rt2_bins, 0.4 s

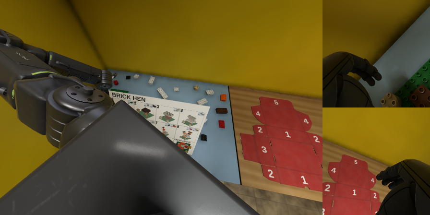R 460 -331 1264, 0 0 -100, 100 0 0, 81, tips 13 -10 103, 18 89 104, 3 90 105, -11 90 102, -24 88 86. L 179 571 916, 0 -1 -100, 40 -91 1, 48, tips 12 -9 105, 20 -69 106, 5 -70 106, -8 -34 55, -18 -33 50. Base. Head 40 61. Camera 100 43 1486, 37 31 -88, 65 -76 0

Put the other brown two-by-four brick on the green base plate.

0 128 128 128 128 128 128 0 128 128 128 128 128 128 128 128 128 128 128 128 128 128 128 201 80 139 129 128 37 4 128 137 127 128 119 128 128 120 127 128 128 128 128 128 128 128 128 128 128 128
